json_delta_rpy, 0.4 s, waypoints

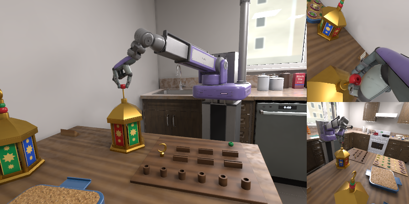R 732 -173 1144, 0 0 -100, 48 -88 0, 19, tips 16 27 122, 24 60 122, 6 62 123, -8 29 66, -17 31 59. Base. Camera 1231 412 1200, -76 -62 -19, -62 78 -6

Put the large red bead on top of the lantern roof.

{"arm": {"position": {"x": -0.2, "y": 0.3, "z": -6.0}, "rotation": {"roll": 0.0, "pitch": 0.1, "yaw": 0.0}, "grip": 0.04, "thumb": {"thumb_x": 0.1, "thumb_y": 7.4, "thumb_z": -2.0}, "index": {"index_x": -0.5, "index_y": -3.3, "index_z": -0.4}, "middle": {"middle_x": -0.2, "middle_y": -4.1, "middle_z": -1.6}, "ring": {"ring_x": 0.3, "ring_y": 0.2, "ring_z": -2.6}, "little": {"little_x": 0.9, "little_y": 0.1, "little_z": 0.6}}, "base": {"forward": 0.0, "left": 0.1, "turn_left": 0.0}}
